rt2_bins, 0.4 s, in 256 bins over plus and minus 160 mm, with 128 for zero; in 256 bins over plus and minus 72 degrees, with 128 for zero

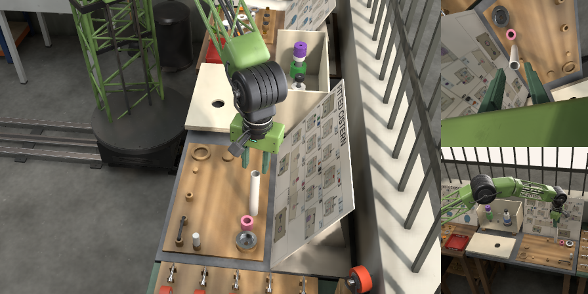R 1124 -193 985, 0 0 -100, -84 -53 0, 37. Base. Camera 1702 -682 1819, -58 39 -71, 58 82 -2

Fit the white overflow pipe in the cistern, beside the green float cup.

0 128 129 95 128 128 128 164 128 128 128
